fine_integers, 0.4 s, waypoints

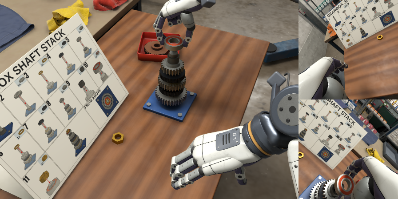R 651 -261 964, 0 0 -100, 99 -15 0, 44, tips 15 16 124, 24 75 125, 6 75 125, -10 42 56, -22 42 51. L 543 120 929, 0 0 -100, -100 0 0, 96, tips 15 12 123, 21 -106 124, 4 -106 125, -13 -107 122, -28 -104 102. Base. Camera 600 469 1435, 11 -72 -69, -99 -16 0
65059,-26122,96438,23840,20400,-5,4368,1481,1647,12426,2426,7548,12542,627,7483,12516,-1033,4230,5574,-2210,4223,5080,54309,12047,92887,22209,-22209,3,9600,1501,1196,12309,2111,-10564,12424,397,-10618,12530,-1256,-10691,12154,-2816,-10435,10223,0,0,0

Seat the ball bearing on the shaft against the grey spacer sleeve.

64980,-26167,94759,23837,20401,-3,2810,1761,5280,11321,2220,5546,12042,583,5676,11915,-1056,4235,5564,-2170,4222,5066,54292,12061,92896,22210,-22210,6,9600,1500,1196,12309,2112,-10564,12424,397,-10617,12530,-1257,-10692,12153,-2816,-10435,10223,-3,-4,0
